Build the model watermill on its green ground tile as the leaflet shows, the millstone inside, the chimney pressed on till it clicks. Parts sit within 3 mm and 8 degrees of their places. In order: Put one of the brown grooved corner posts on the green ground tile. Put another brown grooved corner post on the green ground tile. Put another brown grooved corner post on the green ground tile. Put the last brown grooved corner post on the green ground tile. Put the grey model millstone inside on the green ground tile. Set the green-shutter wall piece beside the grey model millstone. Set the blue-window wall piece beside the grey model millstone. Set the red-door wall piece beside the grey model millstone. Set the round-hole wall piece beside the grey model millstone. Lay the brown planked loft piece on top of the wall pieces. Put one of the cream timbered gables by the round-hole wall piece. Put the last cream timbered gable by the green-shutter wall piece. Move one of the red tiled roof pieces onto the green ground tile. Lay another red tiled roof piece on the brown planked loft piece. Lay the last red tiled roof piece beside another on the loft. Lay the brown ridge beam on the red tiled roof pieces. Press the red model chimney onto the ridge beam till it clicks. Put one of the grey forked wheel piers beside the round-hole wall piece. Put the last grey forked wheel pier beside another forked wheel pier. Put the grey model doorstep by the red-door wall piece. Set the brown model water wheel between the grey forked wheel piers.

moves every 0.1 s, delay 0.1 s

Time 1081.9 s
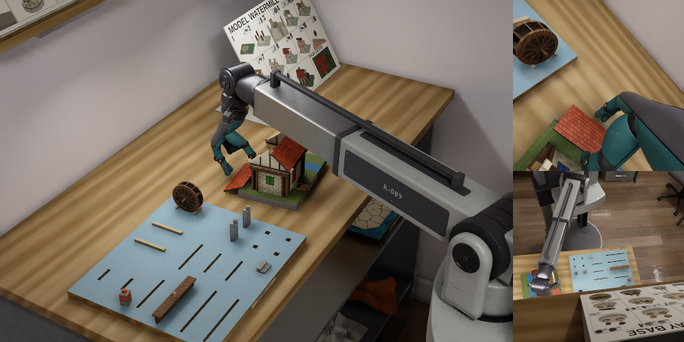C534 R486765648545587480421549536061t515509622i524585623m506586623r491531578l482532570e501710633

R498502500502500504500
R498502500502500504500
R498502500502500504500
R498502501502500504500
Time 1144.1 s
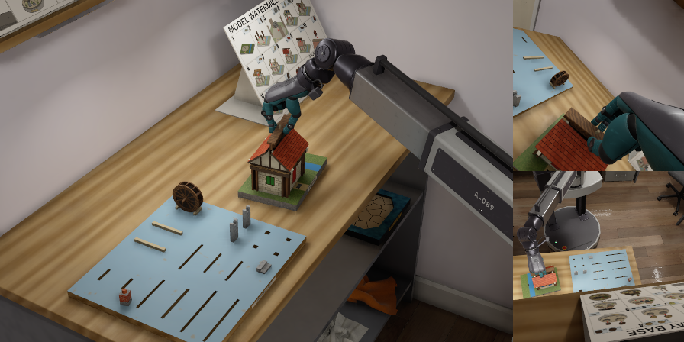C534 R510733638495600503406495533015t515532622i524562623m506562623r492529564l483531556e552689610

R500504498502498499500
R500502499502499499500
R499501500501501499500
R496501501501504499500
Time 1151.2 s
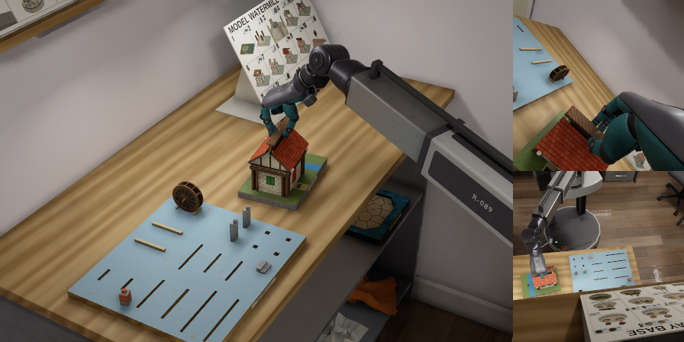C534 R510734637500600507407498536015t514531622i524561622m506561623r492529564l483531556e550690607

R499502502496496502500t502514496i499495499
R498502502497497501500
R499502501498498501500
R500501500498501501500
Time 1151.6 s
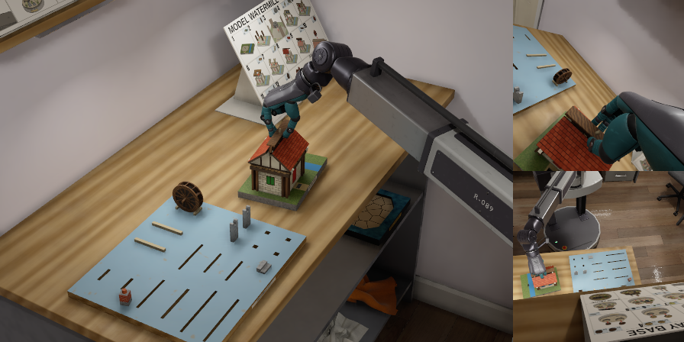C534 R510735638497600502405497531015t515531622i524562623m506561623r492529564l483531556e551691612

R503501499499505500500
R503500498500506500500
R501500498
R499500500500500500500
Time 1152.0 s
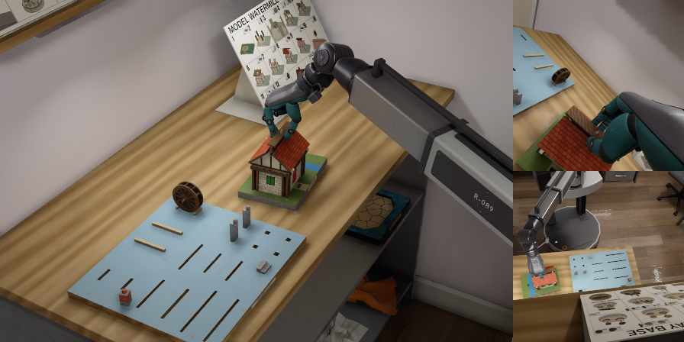C534 R511736638496600500407497536015t515531623i524562623m506561623r492529564l483531556e552692611

R497501501499497500500
R497501501499496500500
R499501500500499500500
R500502500
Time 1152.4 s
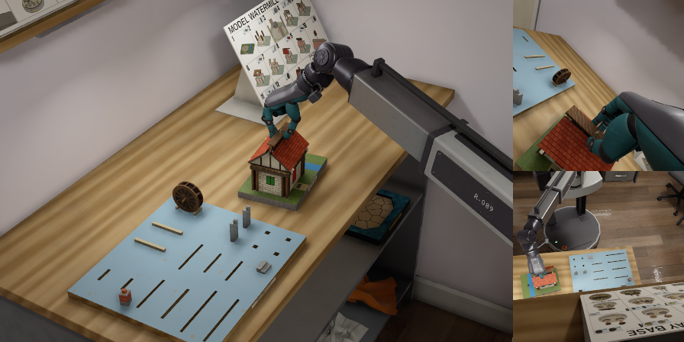C534 R510736638496600499406497533015t515531623i524562623m506561623r492529564l483531556e552692612

R500503500499500500500
R499503500
R499503500
R499504500
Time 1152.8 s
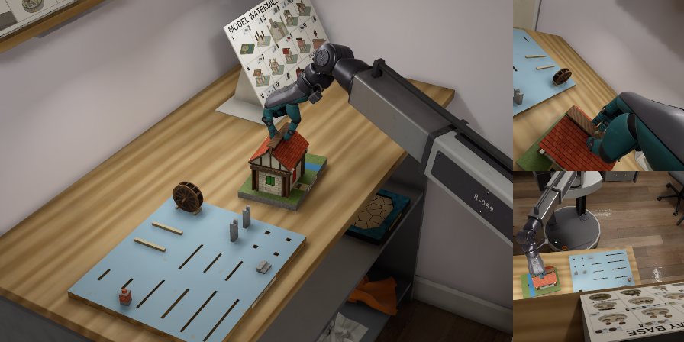C534 R510737638496600499406497534015t515531623i524562623m506561623r492529564l483531556e552692612

R499500500
Rt500514495i499493498m500493497
Rt500508498i499494499
Rt500507498m500497499
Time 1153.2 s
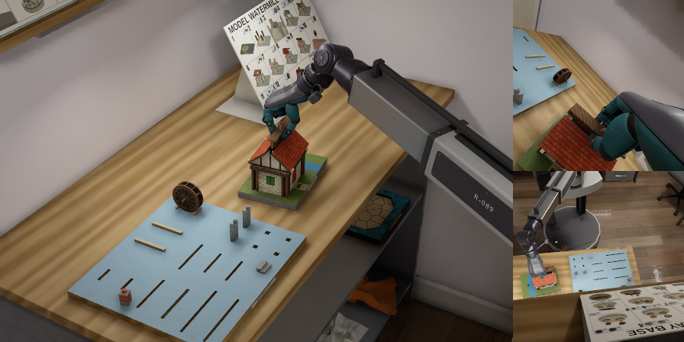C534 R510737638496600499406497534005t515538621i523559622m506556621r492529564l483531556e552693612

hold
Rt501509497i499493498m500496499
Rt501510497m500496499
hold
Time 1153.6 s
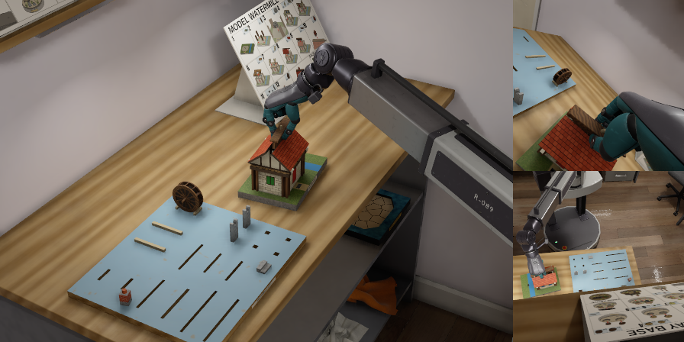C534 R510737638496600499406497534005t514537621i523559622m506556621r492529564l483531556e552693612

hold
R500501500
R500502500
R499503500
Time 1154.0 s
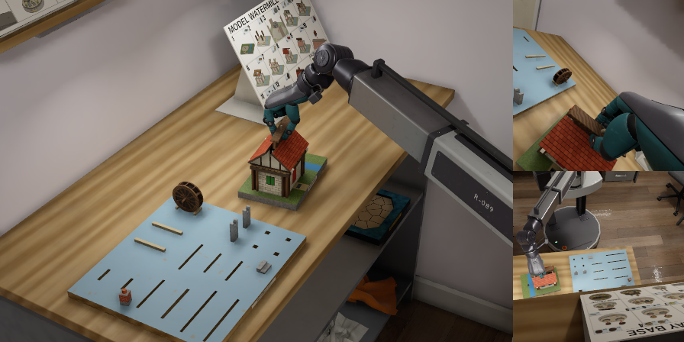C534 R510737638496600499406497534004t514537622i523558622m506556621r492529564l483531556e552693612

R499503500
R499500500
hold
hold
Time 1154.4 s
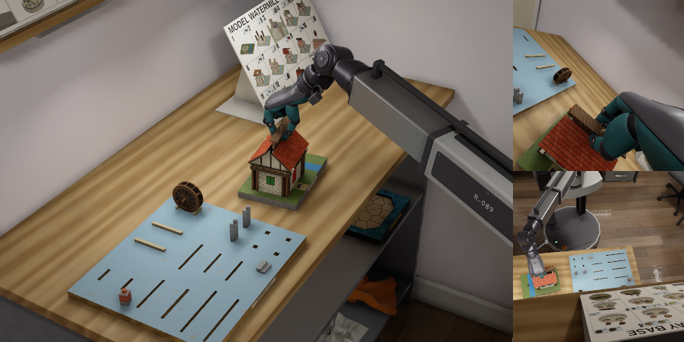C534 R510737638496600499406497534004t514537622i523558622m506555621r492529564l483531556e552693612

hold
Rt502510496m500496498
hold
Rt502510497i499495499
Rt501505499i500498500m500498500r500500499
Rt499500500i500499500m499500500r500500499l499500500
Rt500499500i500500499m500501500r499500500l499500500
Ri500501500r499500500l501500500
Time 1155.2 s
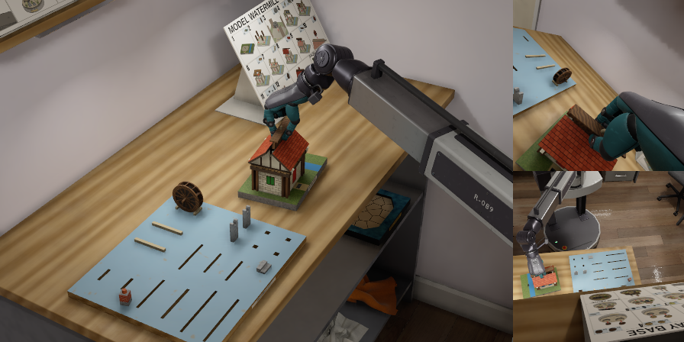C534 R510737638496600499406497534006t514536622i523559622m506556622r492529564l483531556e552693612

Rt500500499i500503500m500502500r500500501l501500500
Rt500499499i500504500m500502500r501500500
Rt500494500i500507500m500506500r500500501l500500502
Rt500491500i500509500m500510501r500501506l500499505
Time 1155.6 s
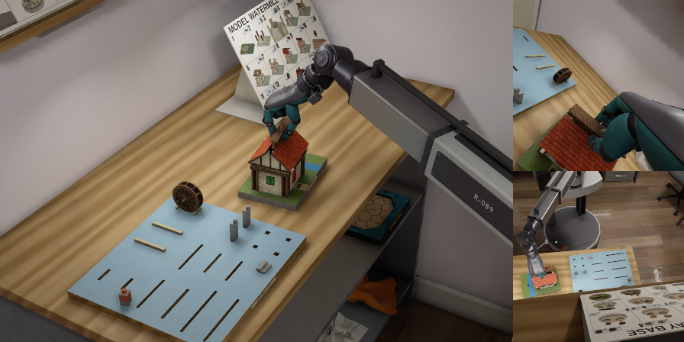C534 R510737638496600499406497534009t514535621i523561622m506557621r492529565l483531556e552693612

Rt501492500m500510501l499501507
Rm500507501l500501510
Ri500501501r499502507l500502509
Rr499501507l500501507
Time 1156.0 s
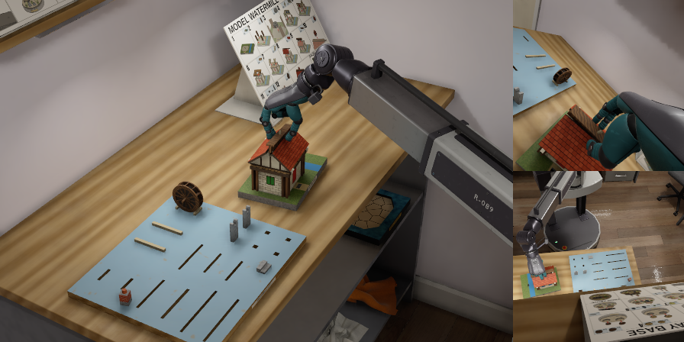C534 R510737638496600499406497534028t515526621i523570622m506568622r492530571l482531563e552693612

Rr499501504
Rt500500501r500500502
Rl500501501
Rl500501501
hold
R499499499500502500500
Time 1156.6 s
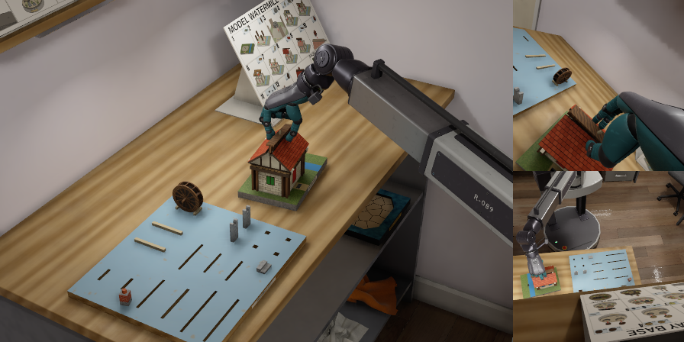C534 R510737638496600499406497534029t515526622i523570623m506569623r492531578l482532570e552693612

R499497499500504499500
R498496498501505498500
R498495497501505498500
R496496493501504498500
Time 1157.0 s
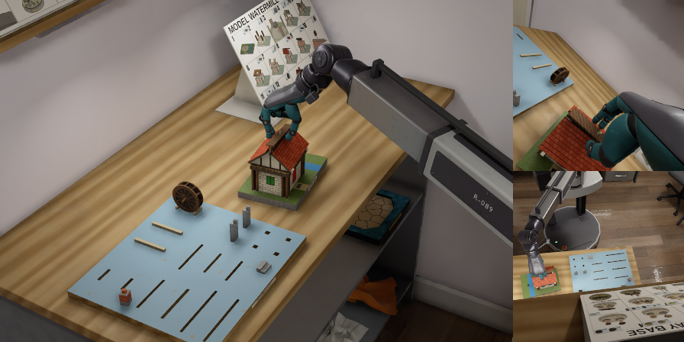C534 R510736637498600499408498539029t515526622i523570623m506569623r492531578l482532570e551692611

R493497487
R491498483
R491499481
R492499485
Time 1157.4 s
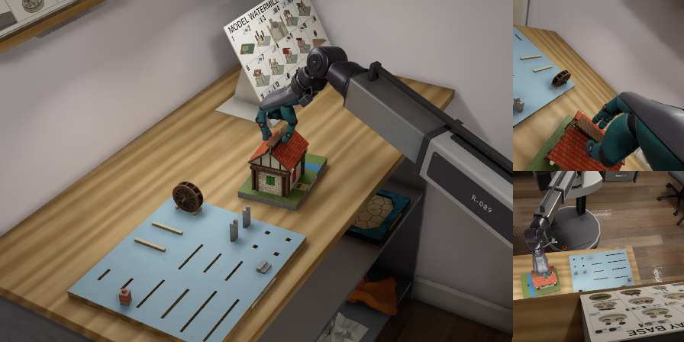C534 R508735632499600500409499541029t515526622i523570623m506569623r492531578l482532570e549690605

R493499489
R495500495
R497500498
R498500500
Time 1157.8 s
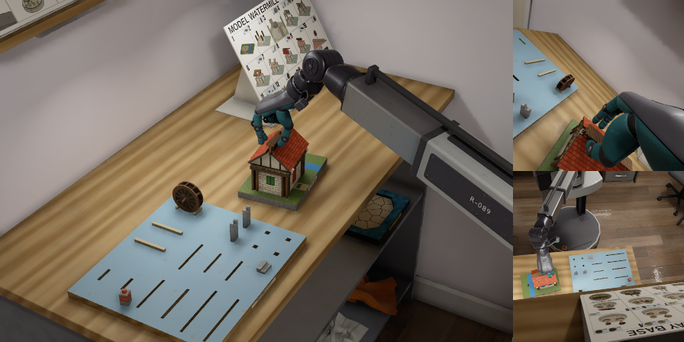C534 R505735628499600500409499541029t515526622i523570623m506569623r492531578l482532570e547690601

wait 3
R499501500
R498500501
R497500501
hold
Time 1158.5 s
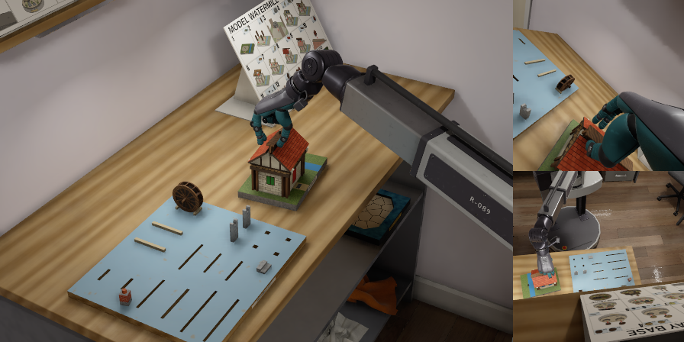C534 R505735628499600500409499541029t515526622i523570623m506569623r492531578l482532570e546690601

R498500500
R498500501
R497500501
hold
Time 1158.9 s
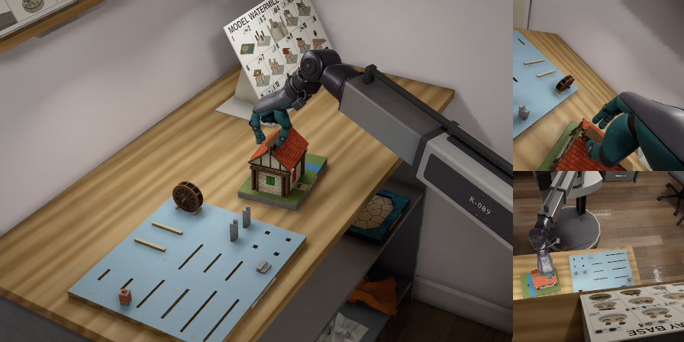C534 R504735628499600500409499541029t515526622i523570623m506569623r492531578l482532570e546690601

R498500500
R498500501
hold
R498500501
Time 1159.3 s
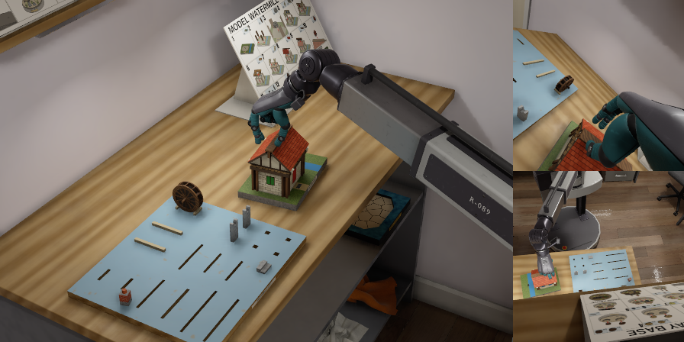C534 R503735629499600500409499541029t515526622i523570623m506569623r492531578l482532570e545690602

R498500500
R498500500
R498500500
R498500501
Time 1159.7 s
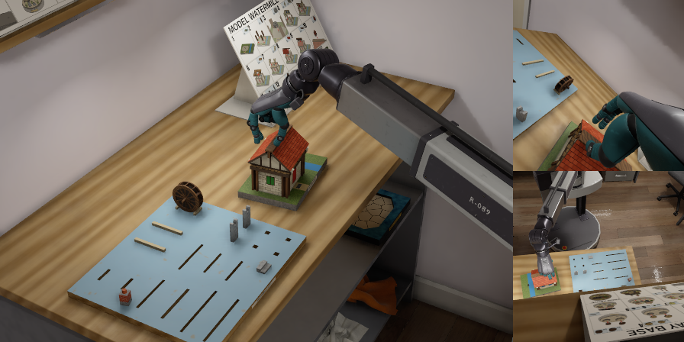C534 R503735629499600500409499541029t515526622i523570623m506569623r492531578l482532570e545690602

hold
hold
R499499500
R499493500
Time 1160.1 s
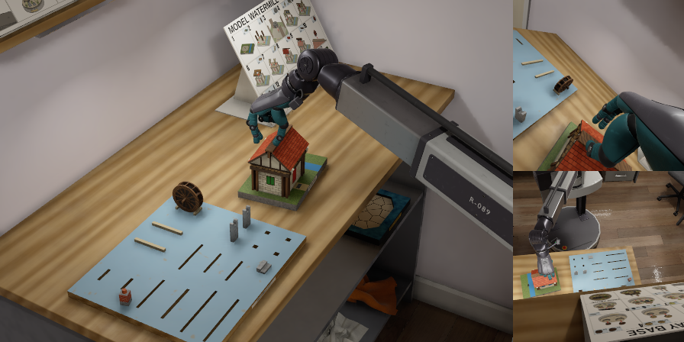C534 R503735629499600500409499541029t515526622i523570623m506569623r492531578l482532570e544690602

R499487499
R499485499
R499487500
R499492501
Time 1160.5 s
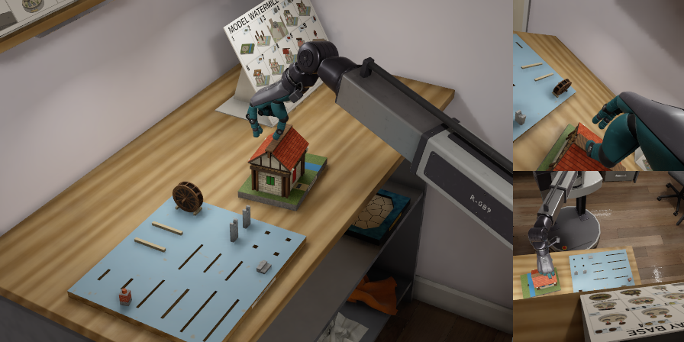C534 R503730629499600500409499541029t515526622i523570623m506569623r492531578l482532570e544686602

hold
hold
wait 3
Rt500496500i500505500m500498499
Rt500486502i498516500m499489495
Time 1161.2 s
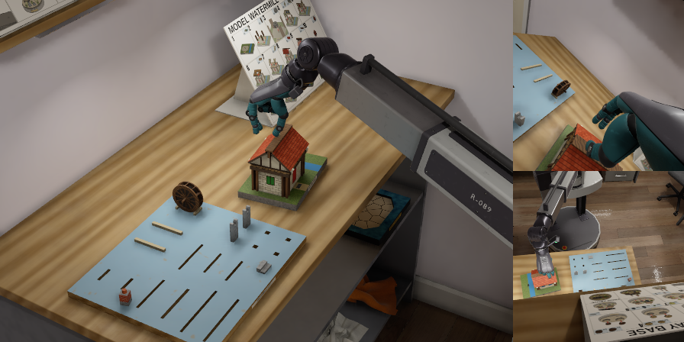C534 R503728629499600500409499541029t515526622i523570623m506569623r492531578l482532570e544685602

Rt500474501i495526497m499474479
Rt500471500i494527496m500475472
Rt501478498i495519495m501480472
Rt500487498i496509497m501492484
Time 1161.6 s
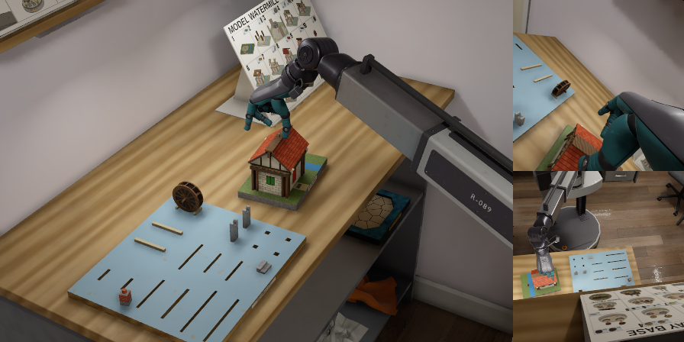C534 R503728629499600500409499541056t515499624i518598621m505543600r492531578l482532570e544685602

Ri498503499m501495491
Rm500498496
R499500498t500501500i500499501
R495501493t500505500i500495501
